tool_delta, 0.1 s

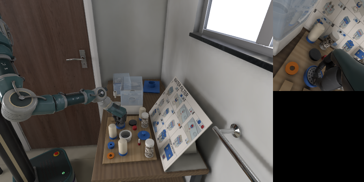R -92 589 688, 1 100 1, 100 -1 0, 1, tips 15 34 124, 16 58 125, 7 44 67, -10 41 59, -21 40 53. Base. Camera 628, 0 49 87, 100 0 0

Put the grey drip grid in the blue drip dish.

R501500504500500500499t500503499i501497499m500500499r500500500l500500500 B500500500
